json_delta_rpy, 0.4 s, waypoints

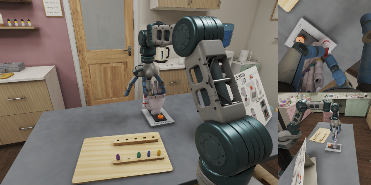R 679 80 1019, 6 0 -100, 100 -8 6, 7, tips 0 -12 156, 98 0 155, 0 14 156, -98 0 155. Base. Camera 35 297 1322, 88 -25 -41, -27 -96 0

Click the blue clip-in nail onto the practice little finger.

{"arm": {"position": {"x": -2.0, "y": 0.6, "z": 8.9}, "grip": 0.08, "thumb": {"thumb_x": 0.0, "thumb_y": -3.8, "thumb_z": 1.2}, "index": {"index_x": 22.8, "index_y": 0.0, "index_z": -14.9}, "middle": {"middle_x": 0.0, "middle_y": 1.9, "middle_z": 1.0}, "ring": {"ring_x": -24.0, "ring_y": 0.0, "ring_z": -15.3}}}
